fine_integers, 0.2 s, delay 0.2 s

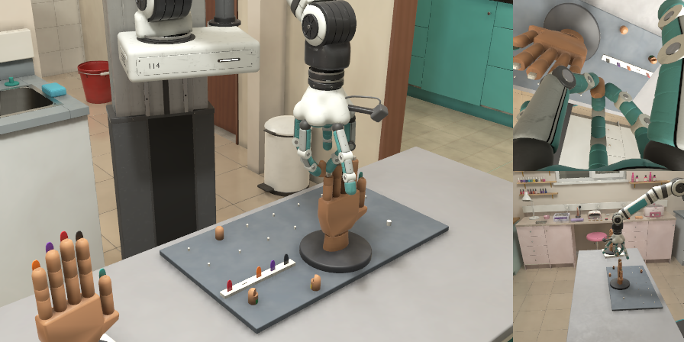R 675 157 228, 1 0 -100, -22 -98 0, 11, tips 0 -13 145, 92 -30 144, 8 10 146, -8 11 146, -94 -31 143. Base. Camera 1578 -270 685, -86 29 -43, 32 95 1
67532,15669,22833,-31194,3406,-98,1054,0,-1281,14493,9204,-3011,14387,812,1004,14600,-846,1125,14585,-9377,-3074,14340,0,0,0

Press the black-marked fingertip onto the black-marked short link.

65195,18179,22964,-29436,10920,9,2208,0,1970,11726,8990,-2960,14492,-1263,-1506,12106,1071,-1474,12087,-9394,-3087,14328,2,-12,0
